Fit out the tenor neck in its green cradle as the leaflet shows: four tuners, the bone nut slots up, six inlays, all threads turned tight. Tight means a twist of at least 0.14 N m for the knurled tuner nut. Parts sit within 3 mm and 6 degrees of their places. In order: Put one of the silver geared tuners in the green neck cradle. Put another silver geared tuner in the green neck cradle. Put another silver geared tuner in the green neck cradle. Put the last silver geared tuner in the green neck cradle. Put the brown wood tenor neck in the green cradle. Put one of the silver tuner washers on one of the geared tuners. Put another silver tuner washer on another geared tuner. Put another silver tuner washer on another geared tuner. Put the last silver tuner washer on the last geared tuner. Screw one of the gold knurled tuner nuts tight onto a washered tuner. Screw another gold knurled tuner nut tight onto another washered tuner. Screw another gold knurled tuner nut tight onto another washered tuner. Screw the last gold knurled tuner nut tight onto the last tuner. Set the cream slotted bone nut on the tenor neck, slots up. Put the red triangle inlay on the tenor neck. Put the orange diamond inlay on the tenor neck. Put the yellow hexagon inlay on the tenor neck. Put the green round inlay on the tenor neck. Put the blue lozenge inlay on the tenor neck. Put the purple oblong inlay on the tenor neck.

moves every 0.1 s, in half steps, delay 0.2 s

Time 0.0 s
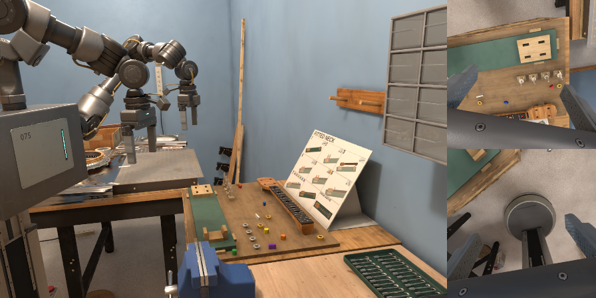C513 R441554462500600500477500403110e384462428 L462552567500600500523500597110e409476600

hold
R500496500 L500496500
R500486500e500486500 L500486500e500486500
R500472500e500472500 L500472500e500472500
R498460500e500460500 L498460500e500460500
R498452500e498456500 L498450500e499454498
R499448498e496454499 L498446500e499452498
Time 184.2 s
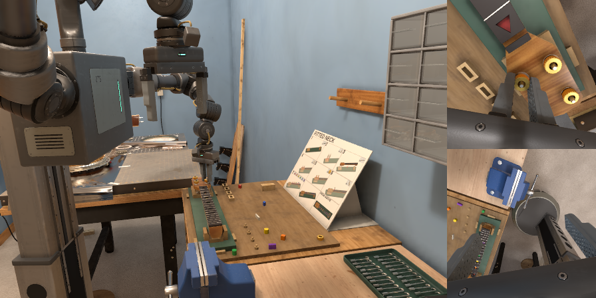C513 R475521411500600500428500431110e435440362 L475611573500600500425500566018e461512623

hold
hold
L500500500500454500500
L500500500500408500500
L500500500500386500500e500502500
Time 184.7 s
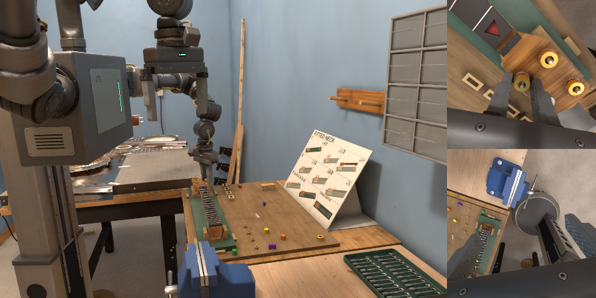C513 R475521411500600500428500431110e435440362 L475611572500600500431500572025e461511623

L500500500500386500500
L500500500500386500500
L500500500500386500500e499500502
L500498500500384500500
L500498500500386500500
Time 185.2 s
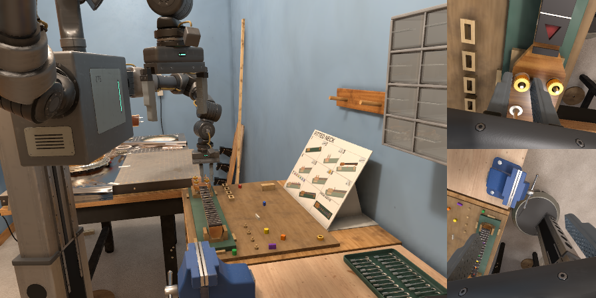C513 R475521411500600500428500431110e435440362 L476611572500600500401500489025e461512623

L498500499500386500500e499500502
L500500500500386500500
L500500500500384500500
L500500500500384500500e499500502
L500500500500386500500
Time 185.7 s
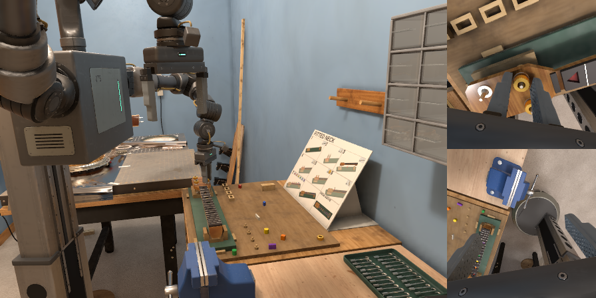C513 R475521411500600500428500431110e435439362 L476611572500600500470500405025e461512624

L500498500500386500500
L498500499500386500500
L498500499500384500500e501500498
L500500500500386500500
L503498499500386500500
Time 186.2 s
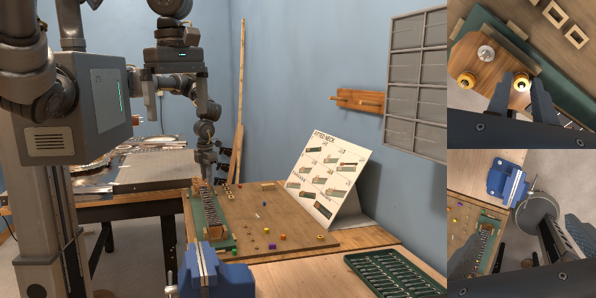C513 R475521411500600500428500431110e435440362 L475611573500600500568500427025e460513624

L500500500500384500500
L500500500500384500500e503496499
L497500501500386500500
L500498500500386500500
L500500500500386500500
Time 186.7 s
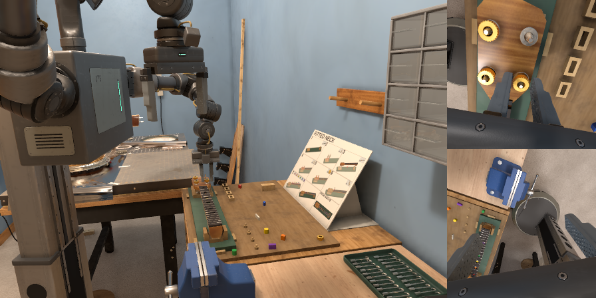C513 R475521411500600500428500431110e435439362 L475611573500600500598500522025e460513624

L500500500499386502500
L498500499499386502500e500502500
L500500500500394500500
L501500498500432500500
L500500500500474500500
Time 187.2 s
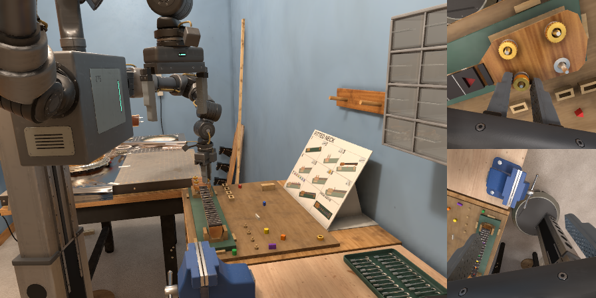C513 R475521411500600500428500431110e435440362 L475611573500600500531500595025e460514624

hold
L500498500500500500474
hold
L500500500
hold
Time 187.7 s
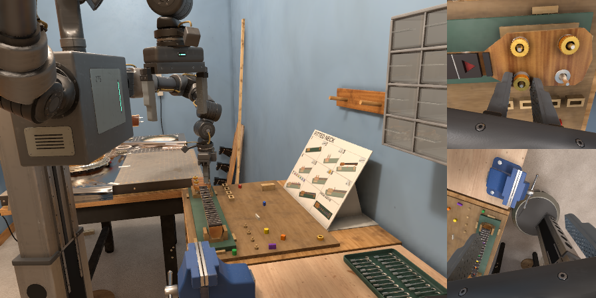C513 R475521411500600500428500431110e435440362 L475611573500600500510500599025e459514624

hold
hold
L500500500500546500500e503494499
L500500500500594500500
L500500500500614500500
L500500500500612500500
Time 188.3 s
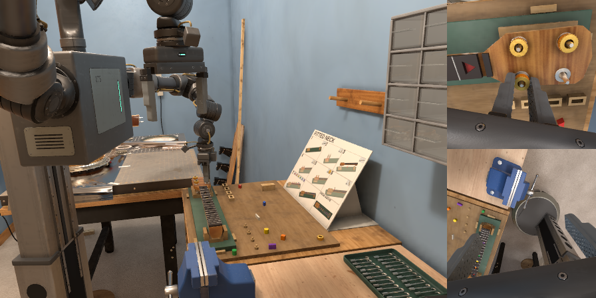C513 R475521411500600500428500431110e435440362 L476611572500600500522500598018e460514624

L500502500500614500500e502496501
L500502500501616498500
L500502500501614498500
L500502500500614500500e503496499
L500502500500616500500
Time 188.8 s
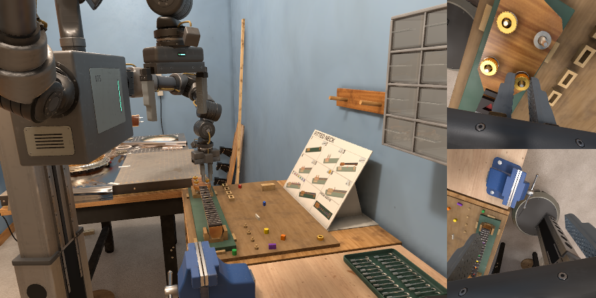C513 R475521411500600500428500431110e435439362 L475611572500600500595500530018e460513624

L500502500500614500500
L502502501500614500500
L502502501500614500500e503496499
L502502501501614498500
L500502500501616498500
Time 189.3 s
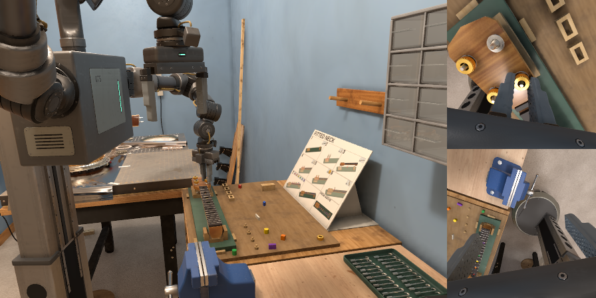C513 R475521411500600500428500431110e435440362 L475611572500600500573500432018e460513624

L500502500500614500500e502494501
L500502500500614500500
L500502500500614500500
L500502500500616500500
L500502500500616500500
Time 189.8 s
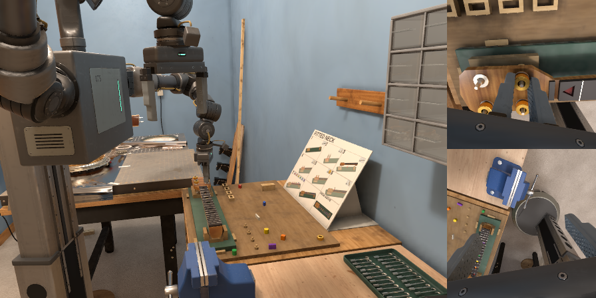C513 R475521411500600500428500431110e435439362 L475611572500600500479500402018e461512623

L500502500500614500500e502494501
L500502500500614500500
L500502500500614500500
L500502500500616500500
L500502500500616500500e503494499
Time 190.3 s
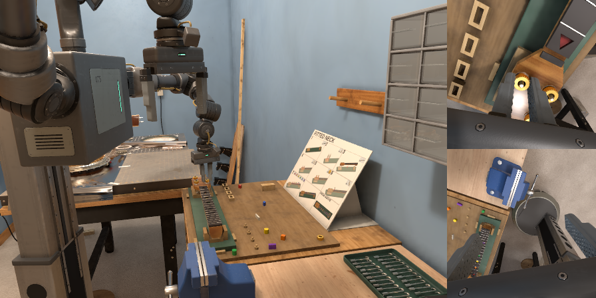C513 R475521411500600500427500431110e435440362 L475611573501600500405501470018e461511623

L500502500500616500500
L501502498502608501510
L501502498502568501507
L500502500500526500500
hold
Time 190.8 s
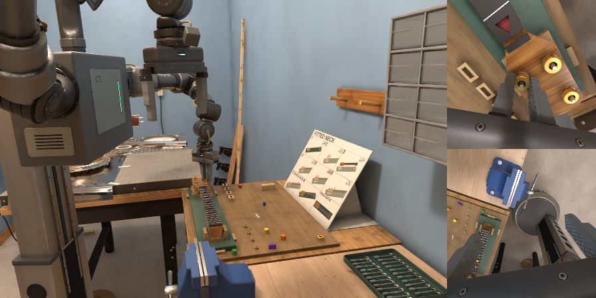C513 R475521411500600500428500431110e435440362 L475611572500600500425500566018e461511623

hold
hold
L500498500500452500500
L500500500500406500500
L500500500500388500500e501500498
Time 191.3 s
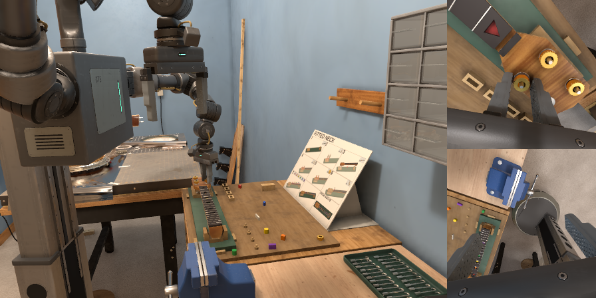C513 R475521411500600500428500431110e435440362 L475611573500600500433500574025e461511623

L500500500500386500500
L501498498498386499500
L500500500500386500500
L500500500500386500500e502496501
L500500500500386500500
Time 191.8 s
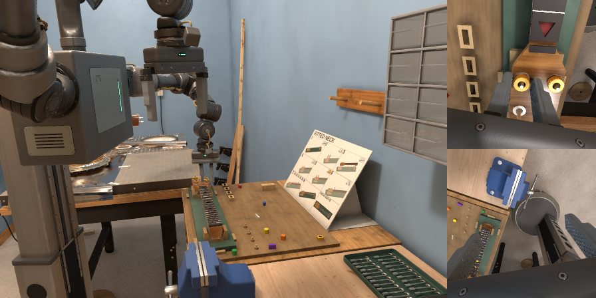C513 R475521411500600500428500431110e435439362 L476611572500600500401500488025e461512623

L500498500500386500500
L500500500500384500500
L498500499500384500500
L500500500500386500500e502496501
L500500500500386500500
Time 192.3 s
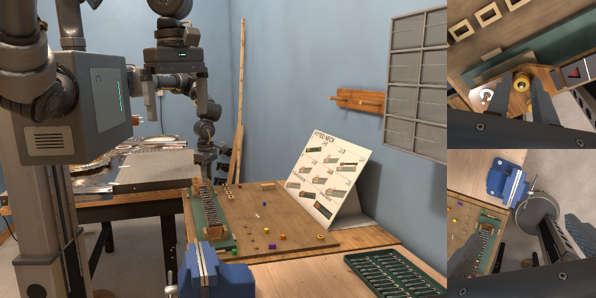C513 R475521411500600500428500431110e435439362 L476611572500600500461500408025e460512624

L500498500500386500500
L498498499500386500500
L500500500500386500500
L500500500500384500500e501502498
L500500500500386500500
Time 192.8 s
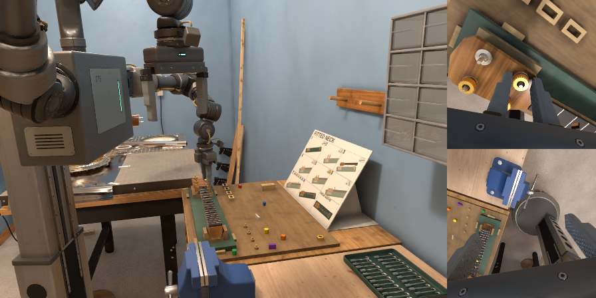C513 R475521411500600500428500431110e435440362 L475611572500600500559500420025e460513624

L500500500500384500500
L500500500500386500500e502496501
L500500500500386500500
L500498500500386500500
L498500499500386500500
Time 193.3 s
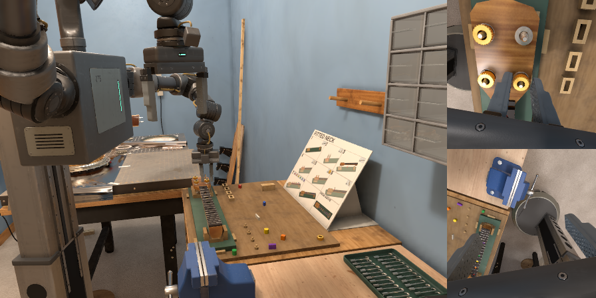C513 R475521411500600500428500431110e435440362 L476611573500600500599500511025e460513624

L500500500500386500500
L500500500500384500500e501496503
L500500500498392499500
L500500500498432499500
L498500499499474502500
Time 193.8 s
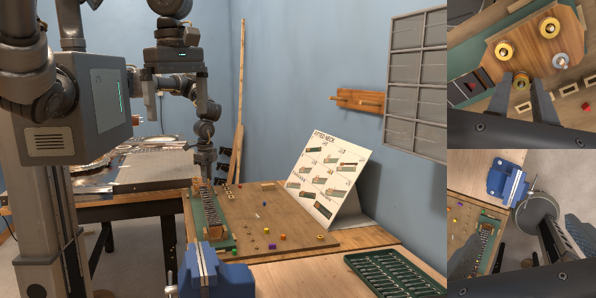C513 R475521411500600500428500431110e435440362 L475611573500600500540500592025e460514624

hold
L500500500500500500474
hold
hold
hold
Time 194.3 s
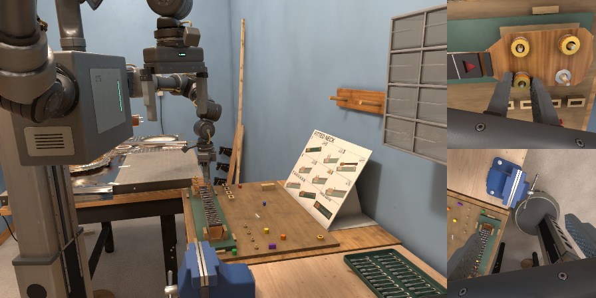C513 R475521411500600500428500431110e435439362 L476611572500600500510500599020e460514624

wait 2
L500500500500546500500
L500500500500594500500
L500500500500614500500e504496497
L500500500501614498500
L500500500501616498500
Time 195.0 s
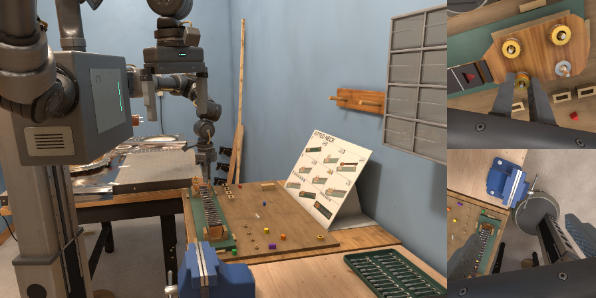C513 R475521411500600500428500431110e435439362 L475611572500600500532500595019e459514624

L500500500501614498500
L500500500500614500500e504494497
L500500500500614500500
L500500500501616498500
L500500500501616498500
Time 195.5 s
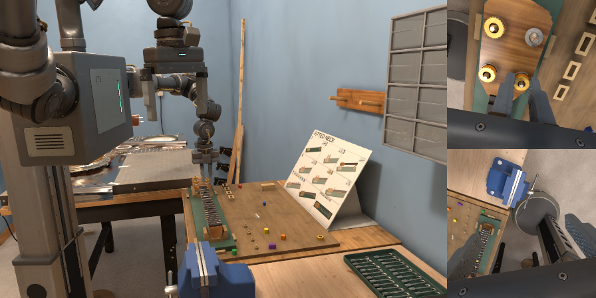C513 R475521411500600500428500431110e435440362 L475611572500600500599500510019e460514624

L502500501500616500500e504494497
L502500501500614500500
L502500501501614498500
L500500500501614498500
L500500500500614500500e503494499
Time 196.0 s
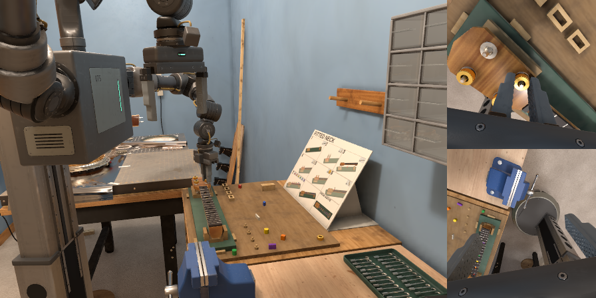C513 R475521411500600500428500431110e435439362 L475611573500600500558500419019e460513624

L500500500500616500500
L500500500500616500500
L500500500500614500500
L500500500500616500500e501498498
L500500500500616500500
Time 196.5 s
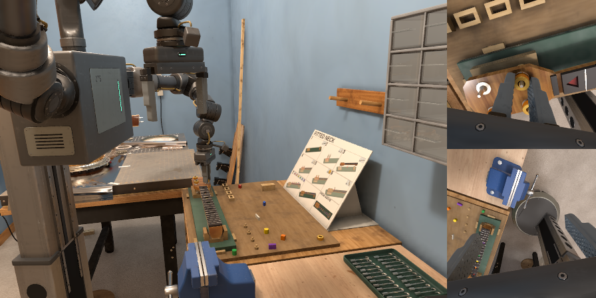C513 R475521411500600500428500431110e435439362 L475611573500600500459500409019e461512624

L501500498500614500500
L500500500500614500500e503492499
L500500500500614500500
L500500500500616500500
L500500500500614500500
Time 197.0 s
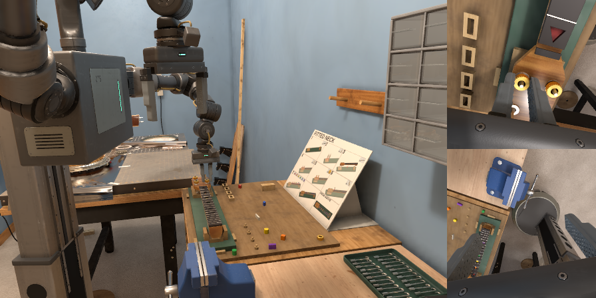C513 R475521411500600500428500431110e435440362 L475611573500600500400500490019e461512623

L500500500500606500510
L500500500500568500507
L500500500500526500500
hold
hold
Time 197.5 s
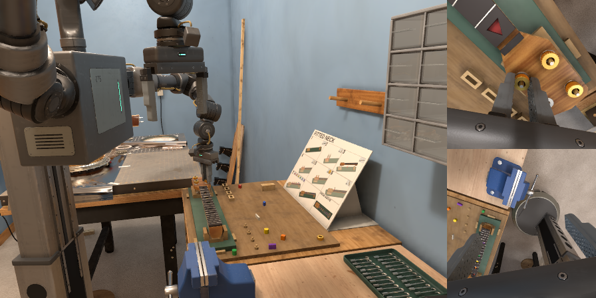C513 R475521411500600500428500431110e435440362 L475611573500600500432500573022e461512624

hold
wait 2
L500500500500454500500e504494495
L500500500500408500500
L500500500500388500500
L498500499500386500500
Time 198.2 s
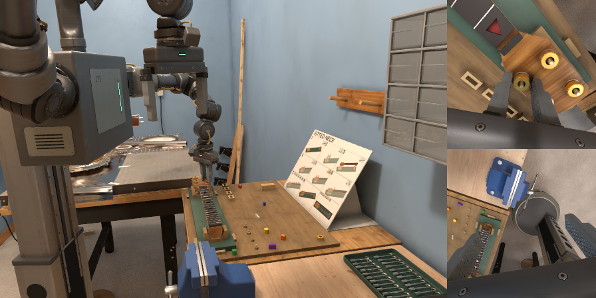C513 R475521411500600500428500431110e435440362 L475611573500600500424500566026e461511623

L498500499500384500500
L500500500500384500500e503496499
L500500500500386500500
L500498500500386500500
L500500500500386500500
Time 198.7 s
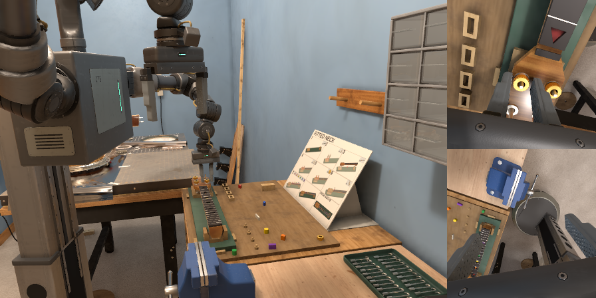C513 R475521411500600500428500431110e435440362 L475611573500600500405500468026e461512623

L500500500500386500500
L500500500500386500500e500502500
L500500500500386500500
L500500500500386500500e500500500
L500500500500386500500
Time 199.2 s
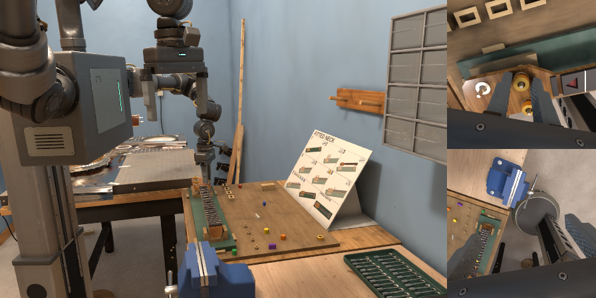C513 R475521411500600500428500431110e435440362 L475611572500600500481500402026e460513624

L500500500500386500500
L498500499500386500500e500502500
L500498500500384500500
L500500500500386500500
L500500500500386500500e499502502
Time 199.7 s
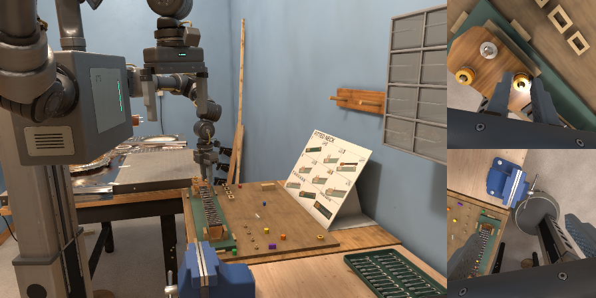C513 R475521411500600500428500431110e435439362 L475611573500600500575500434026e460513624

L500500500500386500500
L500500500500386500500e502496501
L498500499500384500500
L500500500500386500500
L500500500500384500500
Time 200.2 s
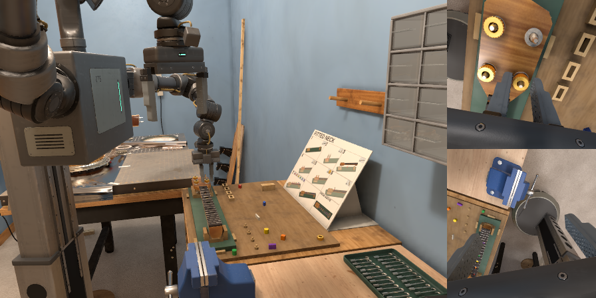C513 R475521411500600500427500431110e435440362 L476611572500600500598500522026e460514624

L500500500500384500500e499502502
L500498500498394499500
L500498500498432499500
L498500499500474500500
hold
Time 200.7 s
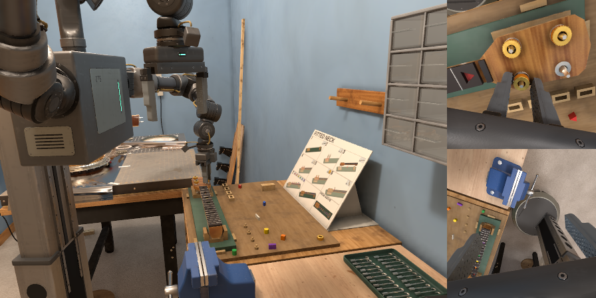C513 R475521411500600500428500431110e435440362 L476611573500600500522500598026e459515624

L500500500500500500474
L500500500
hold
hold
hold
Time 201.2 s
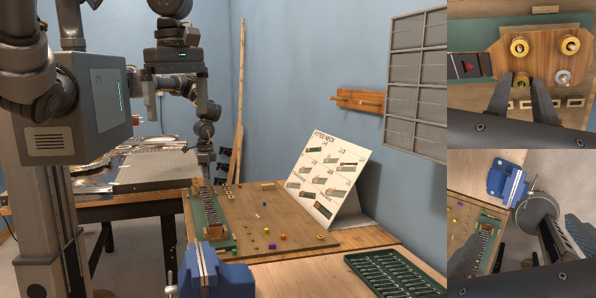C513 R475521411500600500428500431110e435440362 L475611573500600500510500599025e459515624

hold
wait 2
L500500500500548500500e504494497
L500500500500594500500
L500500500500614500500
L500500500500612500500
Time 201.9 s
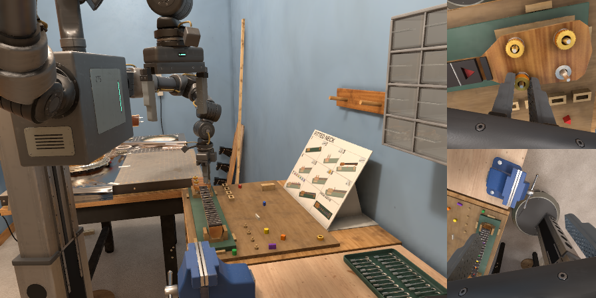C513 R475521411500600500428500431110e435440362 L475611572500600500533500595018e459514624

L500500500500614500500e504494497
L500500500502616501500
L500500500502614501500
L500500500500614500500
L500500500500614500500e502494501
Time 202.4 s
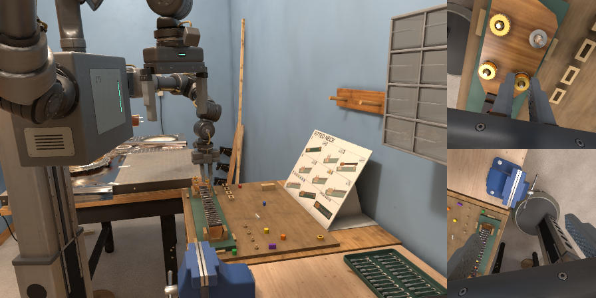C513 R475521411500600500428500431110e435440362 L475611572500600500598500520018e460514624

L500500500501614498500
L500500500501616498500
L500500500500616500500
L500500500500614500500e500496500
L500500500500616500500
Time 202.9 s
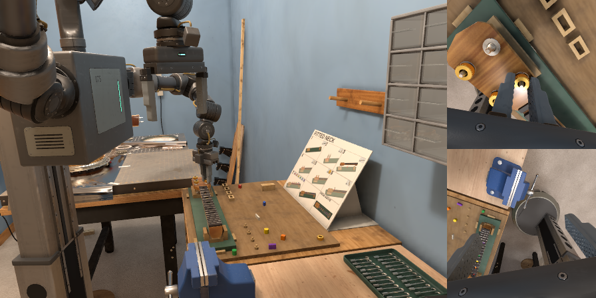C513 R475521411500600500428500431110e435440362 L475611572500600500566500425018e460513624

L500500500500614500500
L500500500500614500500e503494499
L500500500500616500500
L500500500500616500500
L500500500500614500500
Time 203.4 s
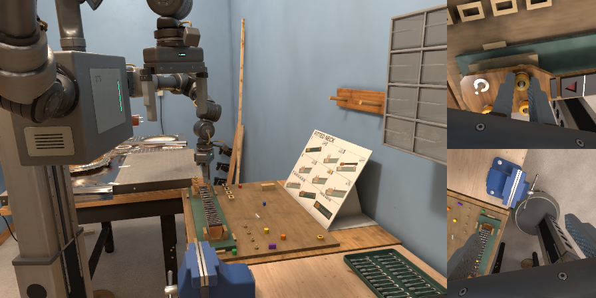C513 R475521411500600500428500431110e435440362 L475611572500600500479500402018e461512624

L500500500500614500500e504494497
L500500500500614500500
L500500500500616500500
L500500500500614500500
L500500500500614500500
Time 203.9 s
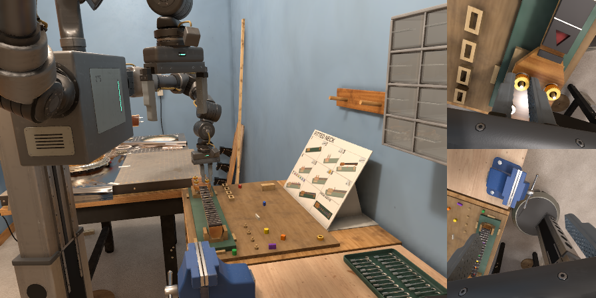C513 R475521411500600500428500431110e435439362 L475611573500600500402500480018e461512623

L500500500500614500500e504494497
L500500500500608500510
L501500498500570500507
hold
L500500500
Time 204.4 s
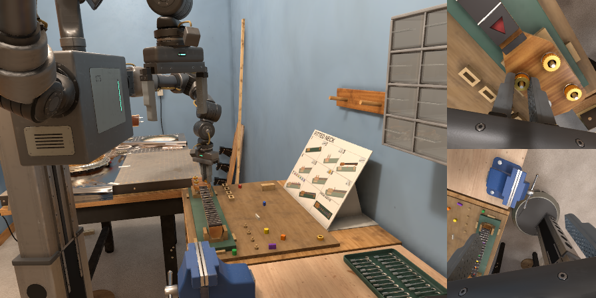C513 R475521411500600500428500431110e435439362 L475611573500600500430500571018e461511623

hold
hold
hold
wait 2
L500500500500454500500
L500500500500408500500
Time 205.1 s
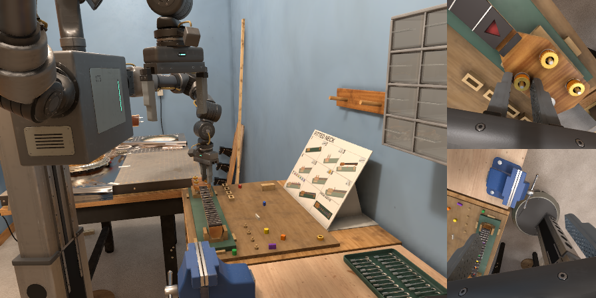C513 R475521411500600500428500431110e435439362 L475611572500600500433500574025e461511623

L500500500500386500500e500502500
L500500500500386500500
L500500500500386500500
L500500500500384500500e499500502
L500500500500386500500
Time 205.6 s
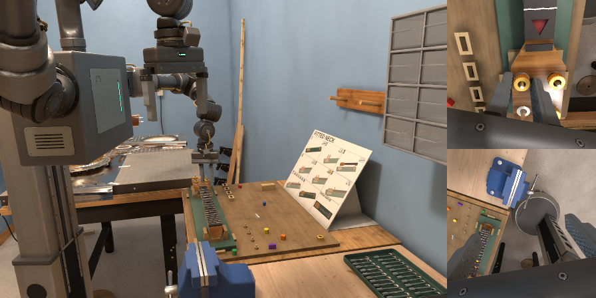C513 R475521411500600500428500431110e435440362 L475612573500600500400500499025e461512623

L500500500500386500500
L500498500500386500500e498502499
L500500500500386500500
L500500500501386498500e500502500
L498500499500386500500
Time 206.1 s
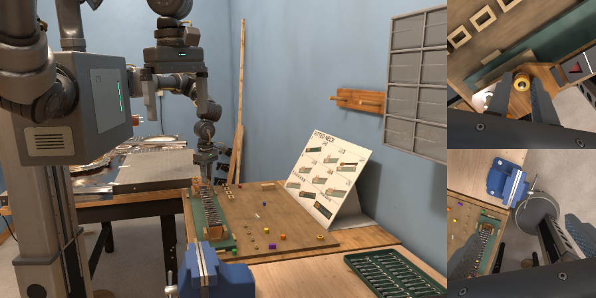C513 R475520411500600500428500431110e435440362 L476611573500600500451500413025e460513624

L500498500500386500500e500500500
L500500500500386500500
L500500500500386500500
L498500499500384500500e500502500
L500500500500386500500
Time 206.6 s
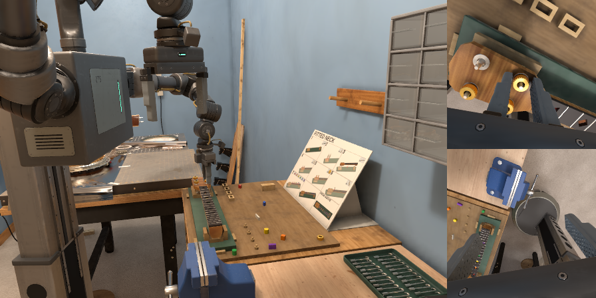C513 R475521411500600500428500431110e435440362 L476611572500600500551500414025e460513624

L501500498500386500500
L500500500500384500500e499500502
L500500500500386500500
L500500500500386500500
L498500499500386500500e502498501
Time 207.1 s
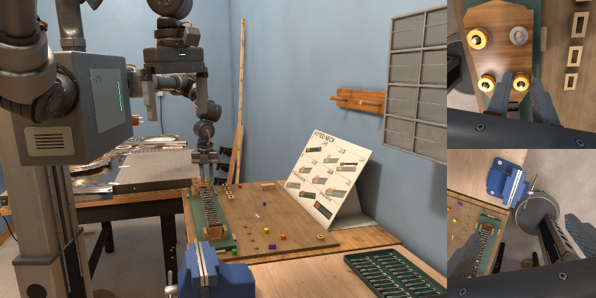C513 R475521411500600500428500431110e435439362 L476611573500600500600500501025e460514624

L500500500500384500500
L500500500500386500500
L498500499500384500500
L500498500498392499500e497498501
L500500500498432499500
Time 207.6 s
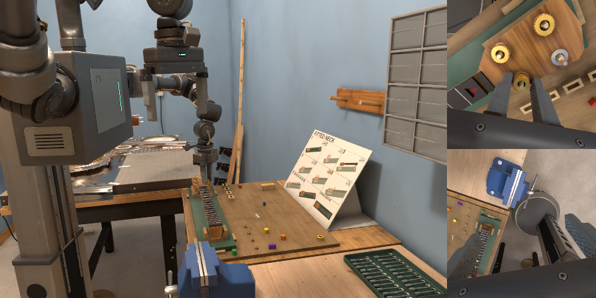C513 R475521411500600500428500431110e435440362 L475612572500600500549499587025e460514624

L500500500500474500500
hold
L500498500500502500474
hold
hold
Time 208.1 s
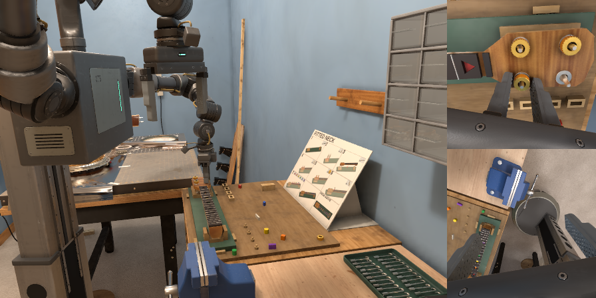C513 R475521411500600500428500431110e435439362 L476612572500600500510500600025e460514624

hold
L500500500
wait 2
L500500500500540500500
L500500500500582500500
L500500500500600500500
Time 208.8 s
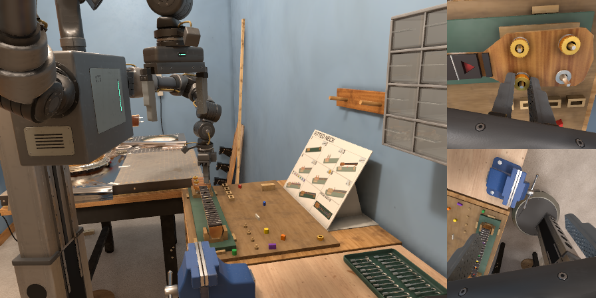C513 R475521411500600500428500431110e435439362 L476611572500600500514500599018e460514624

L500500500500600500500
L500500500500602500500e504494497
L500500500500600500500
L500500500500602500500
L500500500501602498500
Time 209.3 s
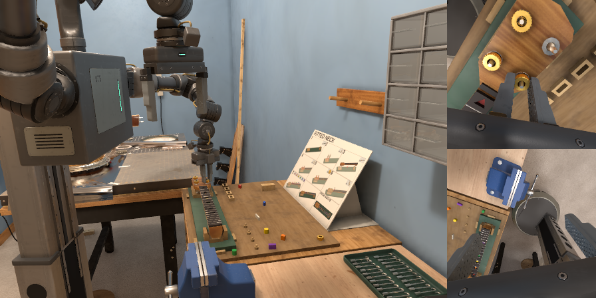C513 R475521411500600500428500431110e435439362 L475611572500600500586500550018e460514624

L500500500501600498500e504496497
L500500500500600500500
L500500500500602500500
L500500500500602500500
L500500500501602498500e504494497
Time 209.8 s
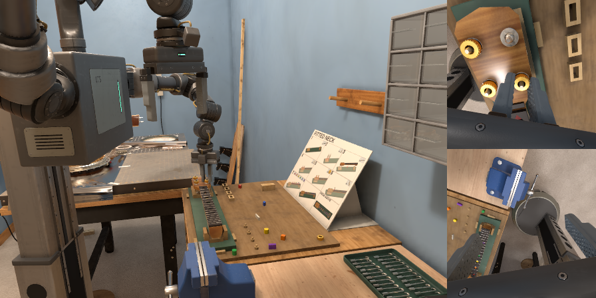C513 R475521411500600500428500431110e435440362 L475611572500600500592500462018e460514624

L500500500501598498500
L502500501500582500500
L502500501500566500500
L500500500500558500500
L500500500500554500500
